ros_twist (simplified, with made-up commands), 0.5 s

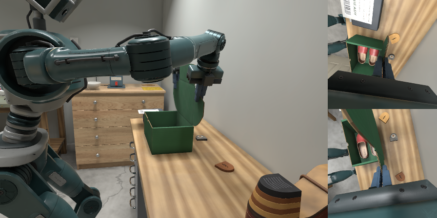R 548 -173 232, 5 37 -93, 99 -13 -1, 4. L 585 130 227, -3 -21 -98, 99 -11 0, 5. Base. Camera 176 -849 387, 32 91 -25, 95 -32 3

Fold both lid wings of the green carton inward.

right_twist: {linear: {x: -0.029, y: 0.012, z: -0.001}, angular: {x: -0.12, y: 0.04, z: -0.68}}
right_gripper: {position: 0.007}
left_twist: {linear: {x: -0.031, y: -0.003, z: 0.002}, angular: {x: 0.06, y: 0.01, z: 0.68}}
left_gripper: {position: 0.002}
cmd_vel: {linear: {x: 0.000, y: 0.000}, angular: {z: 0.000}}
